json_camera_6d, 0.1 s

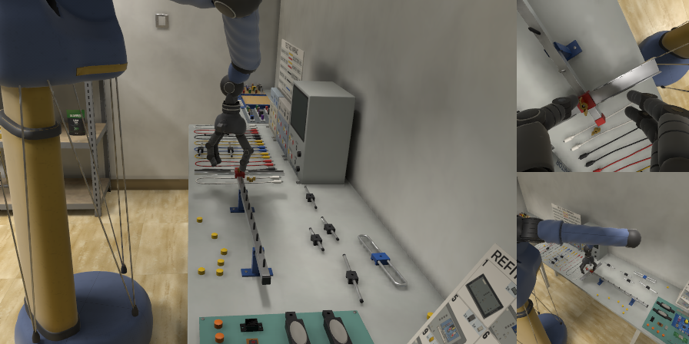R -100 -32 1590, -6 93 36, -90 -21 39, 81, tips 0 -53 177, 15 50 178, -15 50 178. Base. Camera 676, 6 -93 -37
{"arm": {"position": [-0.100, -0.032, 1.590], "rotation": [-0.442, 0.299, -0.846, -0.895, -0.208, 0.394], "gripper": 0.081, "thumb": [0.000, -0.053, 0.177], "index": [0.015, 0.050, 0.178], "middle": [-0.015, 0.050, 0.178]}, "base": [0.000, 0.000, 0.000]}

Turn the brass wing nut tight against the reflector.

{"arm": {"position": [-0.105, -0.033, 1.588], "rotation": [-0.444, 0.298, -0.845, -0.894, -0.211, 0.395], "gripper": 0.078, "thumb": [0.000, -0.050, 0.176], "index": [0.015, 0.051, 0.178], "middle": [-0.015, 0.050, 0.178]}, "base": [0.000, 0.000, 0.000]}
